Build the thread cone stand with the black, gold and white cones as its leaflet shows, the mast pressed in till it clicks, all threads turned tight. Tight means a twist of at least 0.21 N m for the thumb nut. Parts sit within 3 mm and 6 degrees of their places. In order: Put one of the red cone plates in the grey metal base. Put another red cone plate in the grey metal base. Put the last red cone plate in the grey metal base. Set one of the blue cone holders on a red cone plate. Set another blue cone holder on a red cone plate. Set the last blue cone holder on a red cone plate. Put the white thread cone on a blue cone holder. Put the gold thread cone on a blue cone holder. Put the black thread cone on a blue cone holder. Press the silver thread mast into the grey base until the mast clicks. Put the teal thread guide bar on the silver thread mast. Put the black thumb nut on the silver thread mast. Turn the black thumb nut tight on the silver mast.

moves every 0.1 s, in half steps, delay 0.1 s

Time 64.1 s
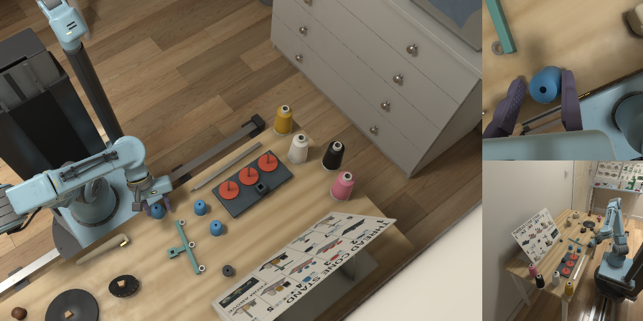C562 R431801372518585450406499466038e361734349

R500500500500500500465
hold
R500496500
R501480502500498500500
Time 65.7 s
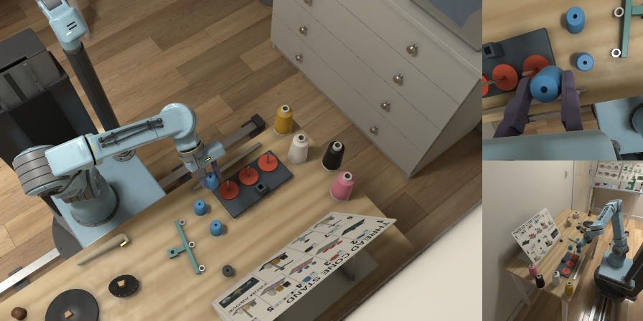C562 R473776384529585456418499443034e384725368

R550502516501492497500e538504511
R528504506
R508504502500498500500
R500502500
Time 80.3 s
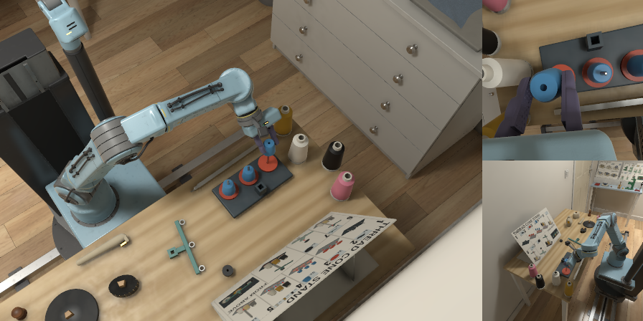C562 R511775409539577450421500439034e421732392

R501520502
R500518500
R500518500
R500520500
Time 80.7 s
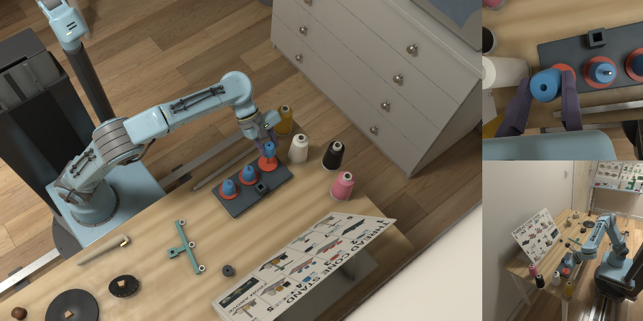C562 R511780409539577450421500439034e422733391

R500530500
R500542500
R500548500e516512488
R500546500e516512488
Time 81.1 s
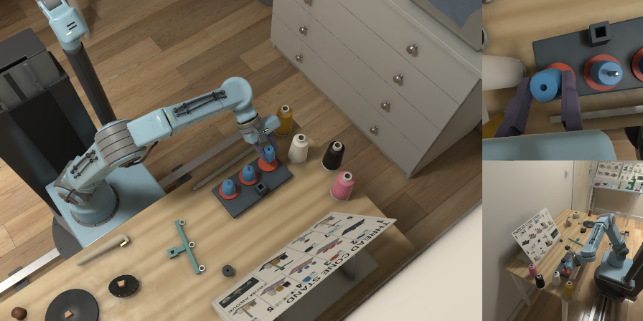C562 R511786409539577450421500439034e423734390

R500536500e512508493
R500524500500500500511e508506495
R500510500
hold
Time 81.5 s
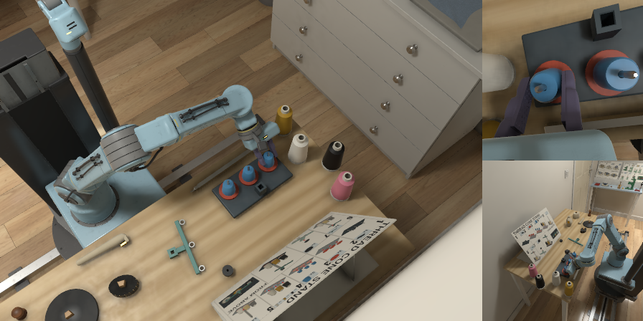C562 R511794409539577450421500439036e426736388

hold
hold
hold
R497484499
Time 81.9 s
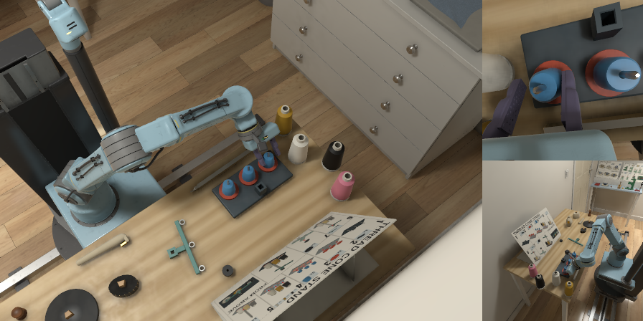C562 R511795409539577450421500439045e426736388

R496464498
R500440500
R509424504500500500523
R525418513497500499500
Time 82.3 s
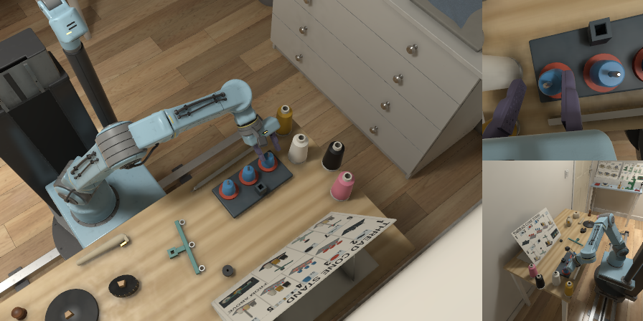C562 R511785409539577450421500439045e424734390

R544426522
R561450532
R569474534499500498500
R559496529
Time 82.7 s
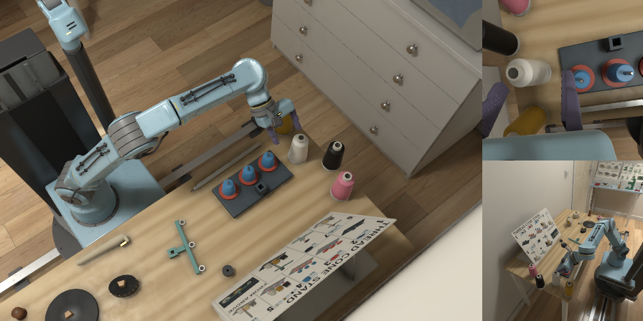C562 R522771414539577449421500439068e429737398

R539506520497500499500e540534526
R521506510
hold
hold
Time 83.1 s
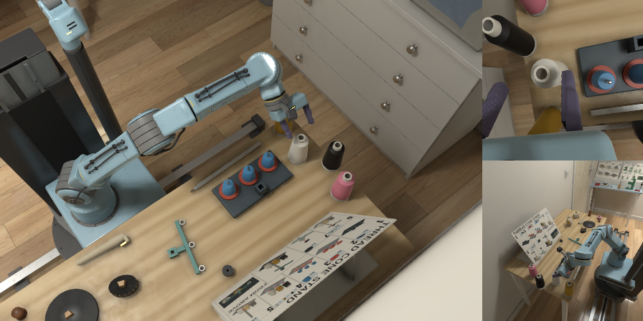C562 R529772418539576448421500439068e438744405

hold
R511514491
R521530484499498498500
R516542488
R505546497
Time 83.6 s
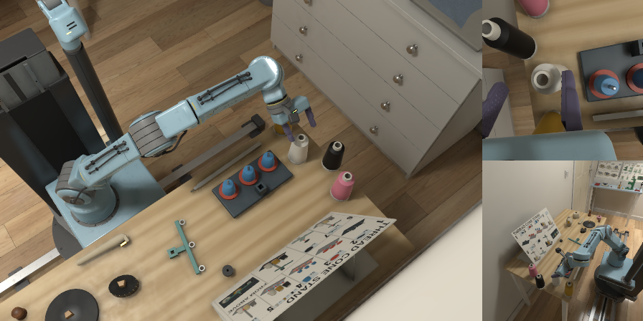C562 R531775416540576448421500438068e439745404

R502546499
R500544500
R501532502
R504522502
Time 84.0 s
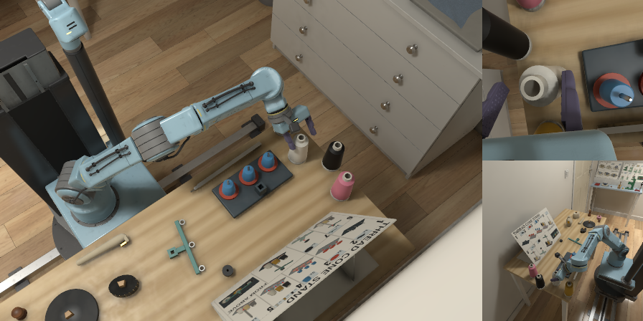C562 R532785416541575448421500438068e441747401

hold
hold
R500500500500500500460
R500500500500500500460
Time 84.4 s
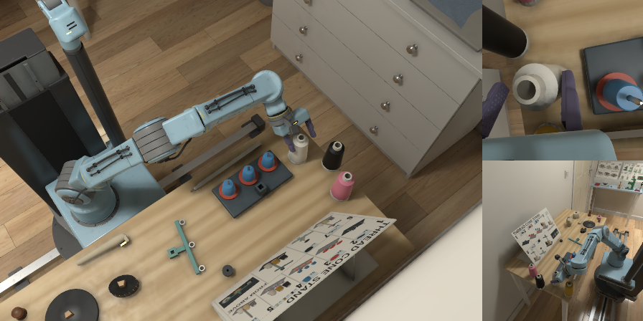C562 R532787416541575448421500438068e441747401

R500500500500500500460
R500500500500500500460
R500500500500500500490
R500500500500500500490
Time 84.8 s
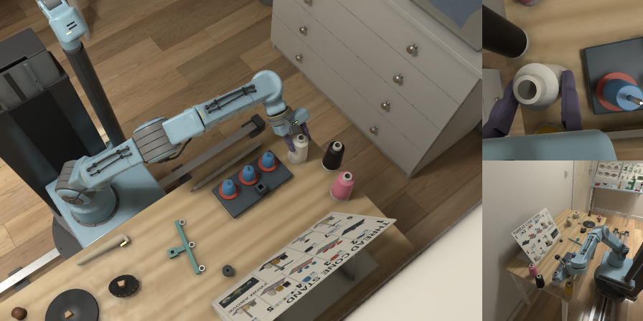C562 R533787416541575448421500438048e441747401

R500498500500500500490
R500480500
R497456499e495494503
R488432496e486486504
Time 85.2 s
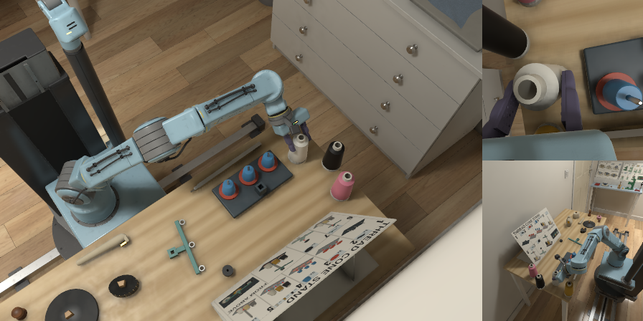C562 R533786416540575448421500438048e441747401

R478418488
R460416478
R445424466
R431442458
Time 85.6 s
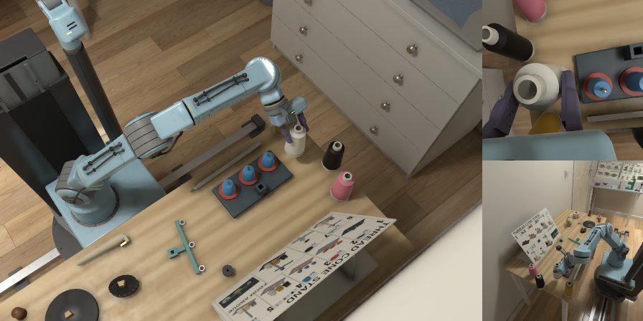C562 R527770413541575448422500438048e435742401

R419460454
R414476450e409448458
R413488449
R411498445
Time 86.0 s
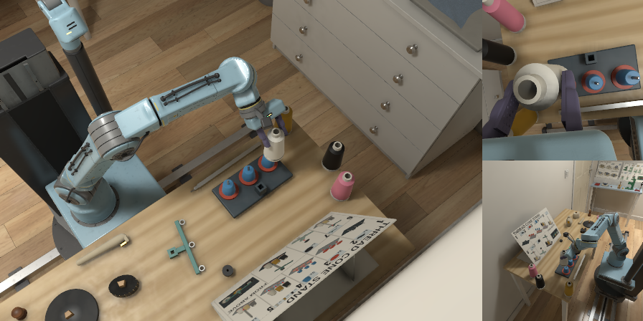C562 R511760403541575448422500438048e417730393

R413504449
R417508451e390462532
R419512454
R437510464
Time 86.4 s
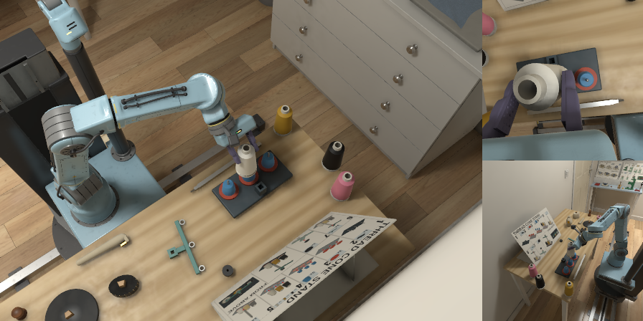C562 R491761391541575448422500438048e393720394

R458508475
R478502488
hold
hold
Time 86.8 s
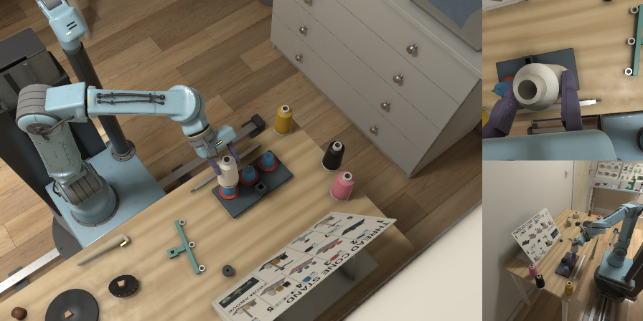C562 R481763386541575448422500438048e380717403

hold
R500518500
R500538500
R501550502
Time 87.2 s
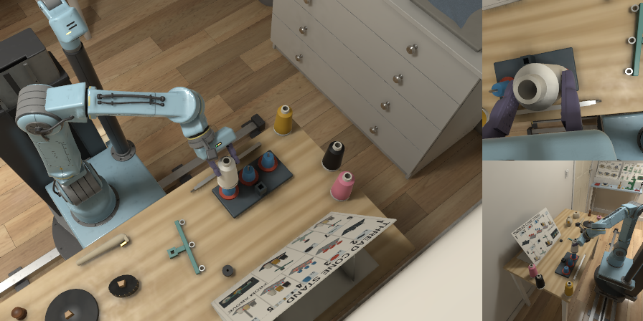C562 R481765386541575448421500438048e380717403

R499554503
R498550501
R500538500
R500526500
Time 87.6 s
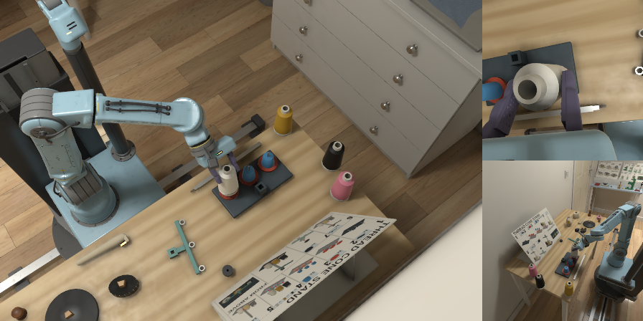C562 R481777386541575448421500438048e382717401

R500518500
R500514500
R500514500500500500510
hold
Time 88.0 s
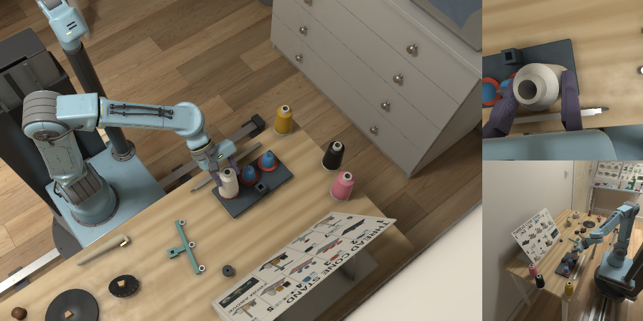C562 R481781386541575448421500438048e384718399

hold
R500500500
hold
hold
R497480499
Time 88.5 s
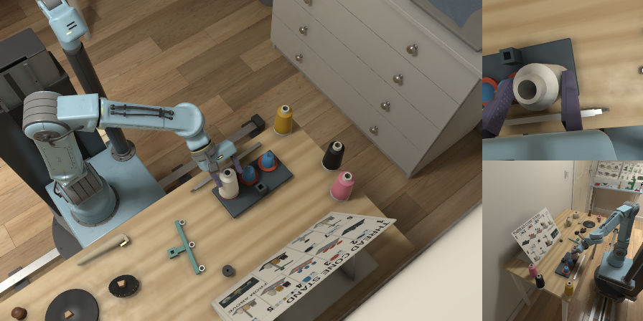C562 R481781386541575448421500438058e384718399

R497458499
R504434507500498500500
R515424519501496502500
R535440549500492500500
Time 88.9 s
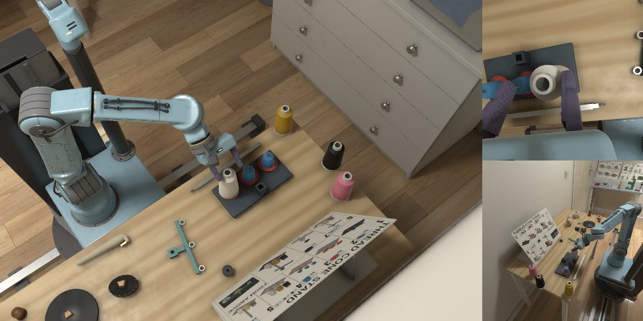C562 R482770387541575449422500437058e381717402

R556470573500488500510
R567488588500486500500
R567498590500486500500
R567504590500486500500
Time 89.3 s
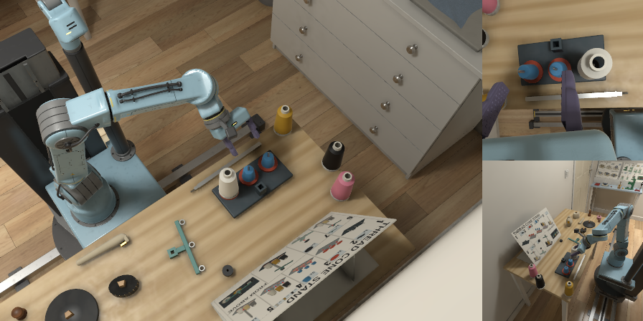C562 R493764403545576453428500431068e393720396

R567508590499486498500
R566512589499486498500
R566516589500486500500e587542525
R561520585502486499500e580542530
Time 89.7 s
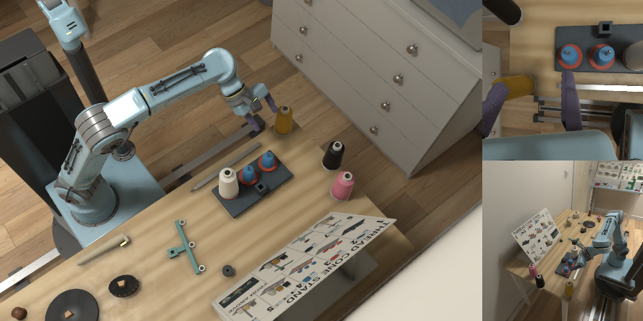C562 R508766423550576458436500423068e413727397

R558524580502486499500
R545522564499490498500
R532520543499492498500
R515510519
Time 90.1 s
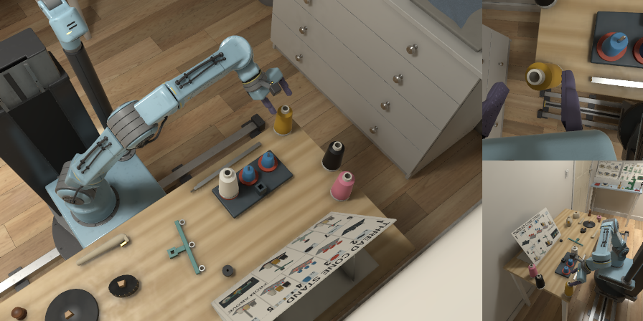C562 R519771439554575462442500418068e428736405

hold
R500500500
hold
R502502499
R512514497
R521530496499498503500
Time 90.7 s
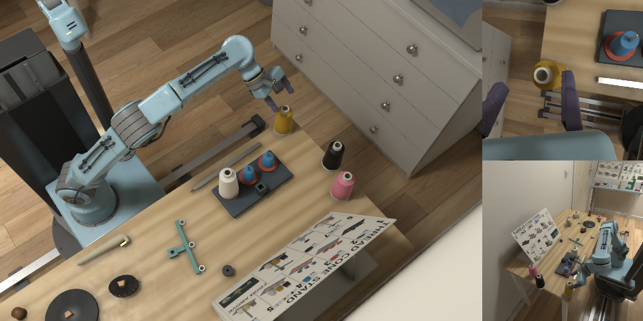C562 R520771440555575463443501418068e430737406

R517542497
R504544500
R500544500
R500542500e511510488
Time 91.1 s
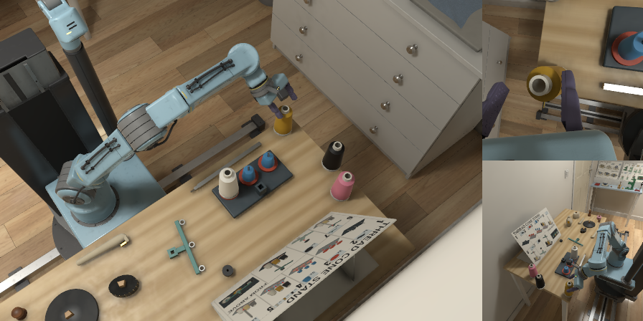C562 R523780440554576463444500417068e433740406

R501534502
R502522503
hold
hold
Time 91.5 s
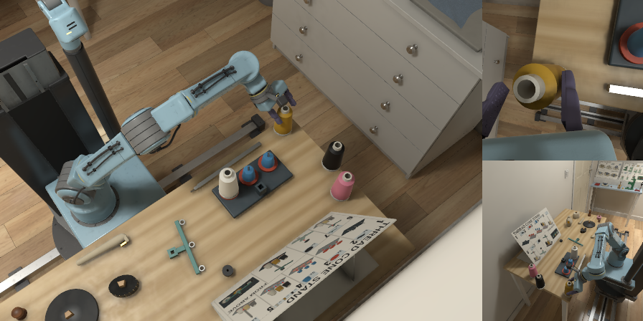C562 R524787440554576463444500417068e435742404

R500500500499500498460
R500500500500500500460
R500500500500500500460
R500500500500500500460
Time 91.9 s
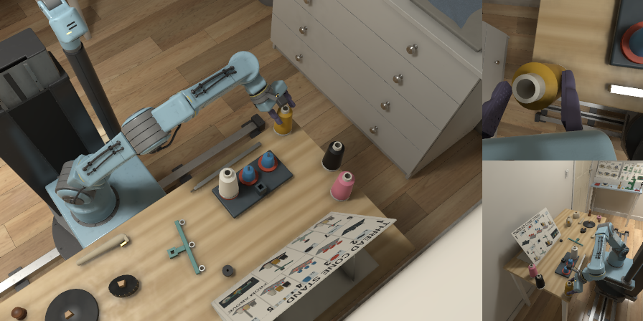C562 R524787440554576463444500417057e435742404

R500500500500500500490
R500500500500500500490
R500496500500502500490
R499478498
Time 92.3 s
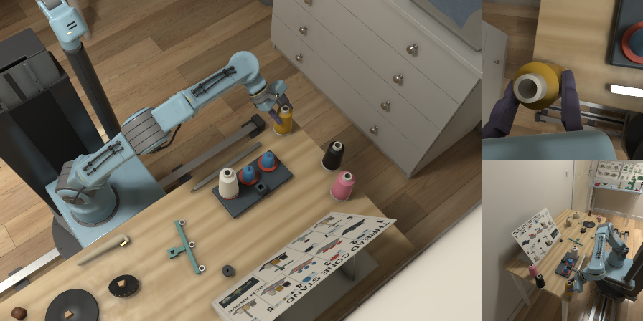C562 R524787440554576463444500417047e435742404

R497454495500504500500
R489430483500508500500
R480416472500512500500
R469412455500514500500
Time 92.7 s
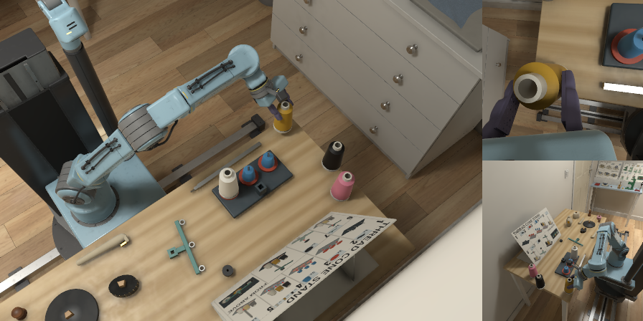C562 R523778438553576461441500419047e433740406

R461420442500514500500e458468482
R455432429500514500500
R449440423500516500500
R447450420500516500500
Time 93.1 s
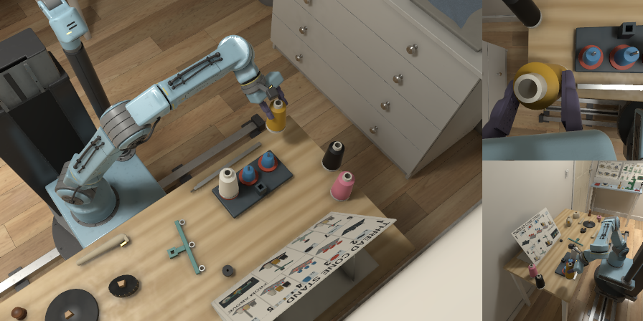C562 R515761426548576456433500426047e423732403

R445460417500514500500
R443470413500514500500
R445478421500514500500
R457488435500512500500e448482485
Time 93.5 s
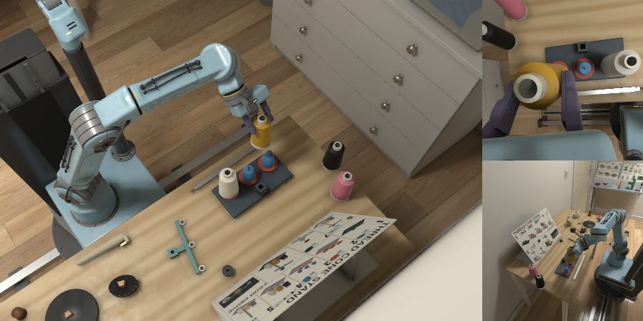C562 R502752407543576451425500434047e408725397

R469498455500508500500
R485502476
hold
hold
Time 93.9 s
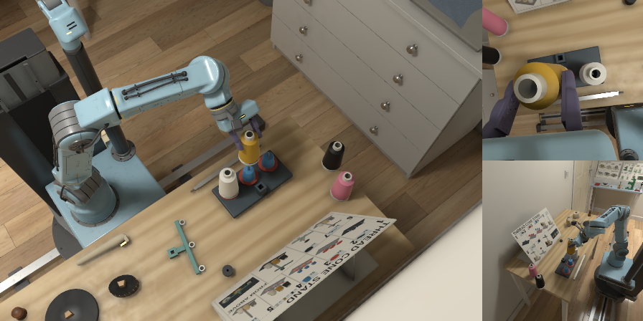C562 R495750397540576448421500438047e399722395

hold
R500522500
R500544500
R500558500
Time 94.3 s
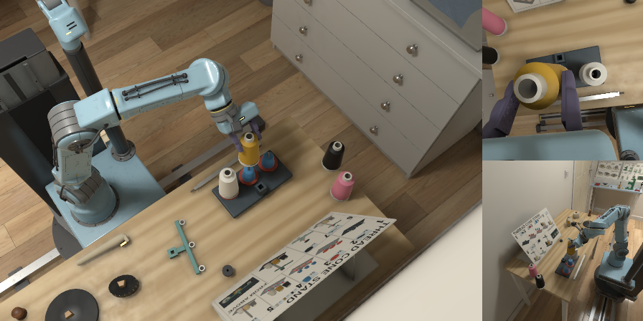C562 R495754397540576448421500439047e399722395

R498566501
R500568500
R500568500
R500560500
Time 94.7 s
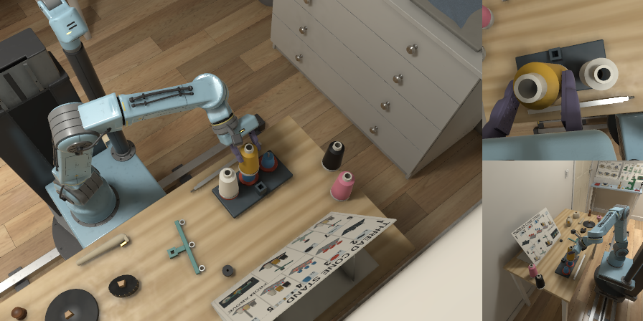C562 R496768397540576448421500439047e399722394

R500552500
R498538501
R498526501
R501518502
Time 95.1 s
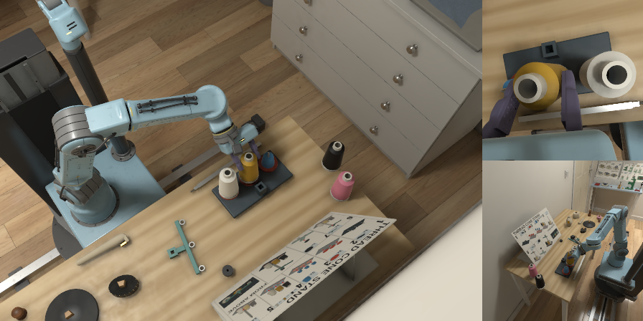C562 R495779397540576448421500439047e401723393

R500516500500500500510e508504490
R500508500
hold
R500500500
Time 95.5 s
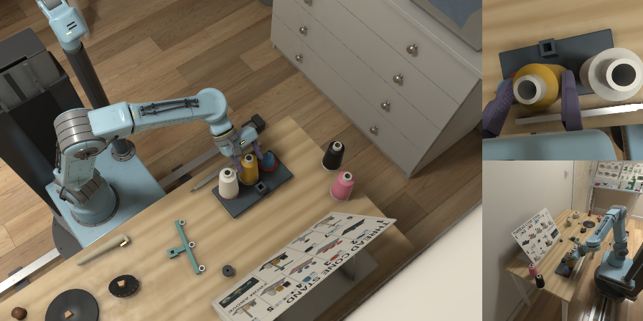C562 R495781397540576448421500439058e402723391

hold
hold
R497482499
R496460498
R502438499500498500500
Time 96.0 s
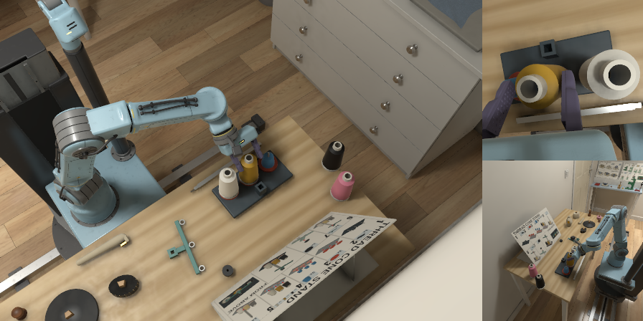C562 R495778397540576448421500439058e401723392

R515428502500496500500
R550444511499492498500
R584472517499488498510
R600494520497486499500
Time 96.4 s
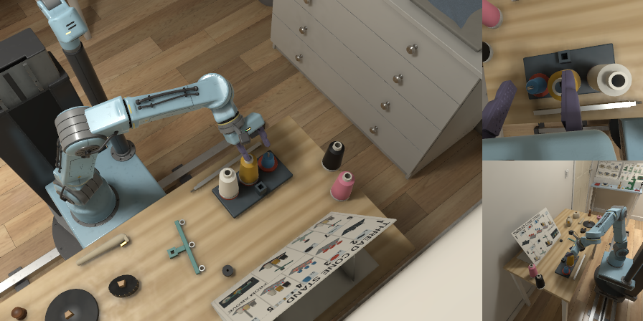C562 R503766398543575450424500435058e403723393

R604502522497486499500
R604510522499486498500
R601512521499484498500
R602514523498484497500
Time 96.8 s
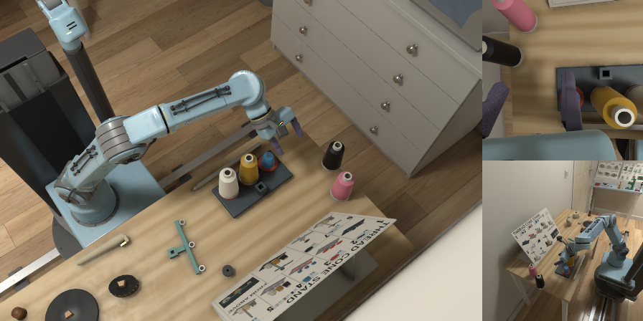C562 R525766403548575454431500427068e423733393

R601516521498484497500e587570525
R593516519498486497500e580572530
R586518516499488498500
R569514515499488498500
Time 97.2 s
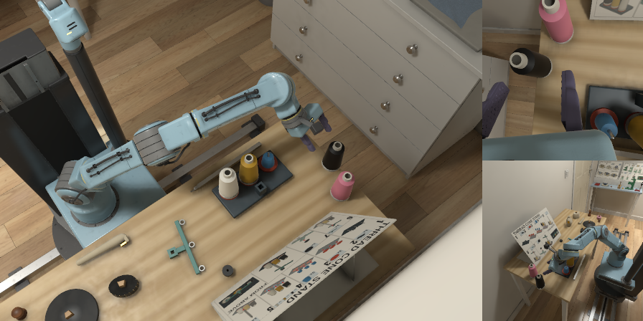C562 R546769407554574459439500420068e442748399

R552512512499490498500
R533506507
hold
hold
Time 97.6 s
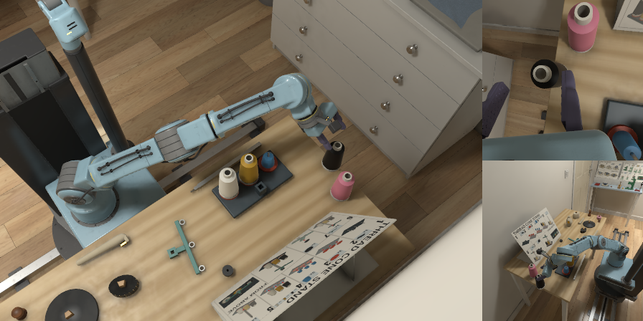C562 R555772410556573462444500417068e452760408

R514514496
R526530493
R520542494
R507544496499500498500
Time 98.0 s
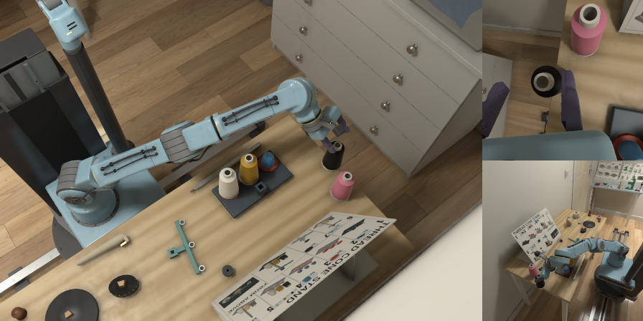C562 R559776409556573462444500417068e455765410

R501546497
R501546502
R500534504
R502522503
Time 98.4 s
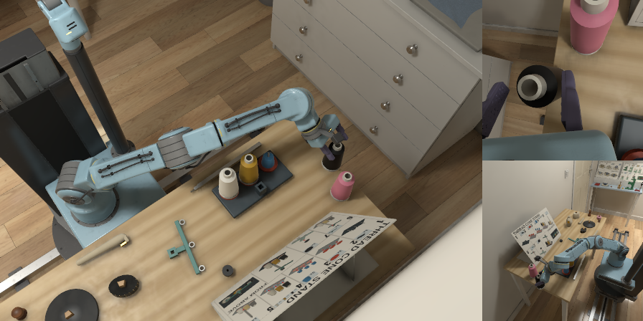C562 R559786409557573461444500417068e454763404

R501508502
hold
hold
R500500500500500500460
R500500500500500500460
